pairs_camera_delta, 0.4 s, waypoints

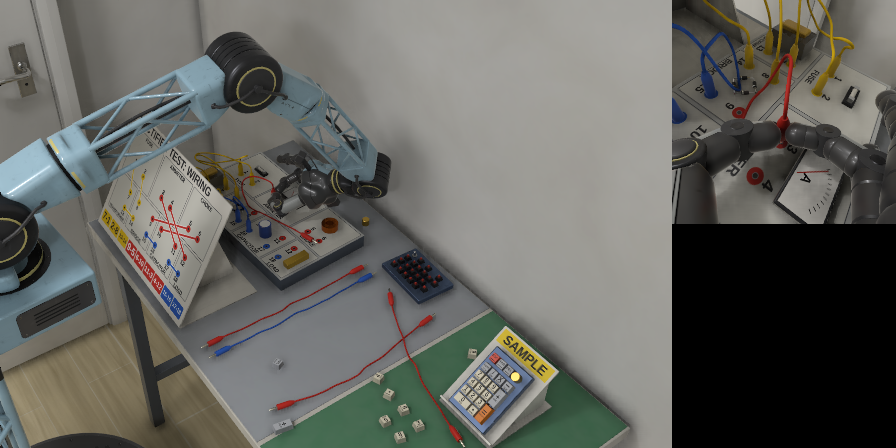R -145 -73 2057, -81 13 58, 34 -70 63, 3, tips 0 -15 158, 30 94 177, 0 11 162, -30 94 177. Base. Camera 1358, 1 -76 -65

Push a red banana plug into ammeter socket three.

position x=+1 y=+3 z=+5 rotation rx=-4.0 ry=+10.4 rz=-8.9 grip=-3 thumb thumb_x=+0 thumb_y=+11 thumb_z=-8 index index_x=+0 index_y=+0 index_z=+0 middle middle_x=+0 middle_y=-19 middle_z=-13 ring ring_x=+0 ring_y=+0 ring_z=+0 | base forward=+0 left=+0 turn_left=+0.0
